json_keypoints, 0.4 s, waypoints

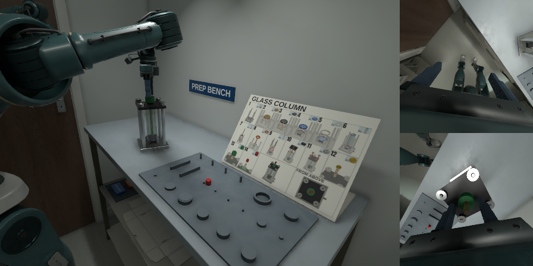R 513 -245 248, 0 0 -100, 95 30 0, 53. L 393 137 338, 0 0 -100, 0 -100 0, 110. Base. Camera -299 -676 412, 91 22 -36, 25 -97 3
{"right": {"points": [513.6, -245.5, 367.9, 478.7, -256.1, 248.0, 547.9, -234.0, 247.9]}, "left": {"points": [393.3, 137.3, 458.3, 393.4, 72.3, 338.3, 393.2, 202.3, 338.3]}, "base": [0.0, 0.0, 0.000]}

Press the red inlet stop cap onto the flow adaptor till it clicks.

{"right": {"points": [486.2, -281.3, 410.9, 457.6, -289.7, 290.9, 514.6, -272.0, 291.0]}, "left": {"points": [393.1, 137.4, 458.4, 393.2, 72.4, 338.4, 393.0, 202.4, 338.3]}}
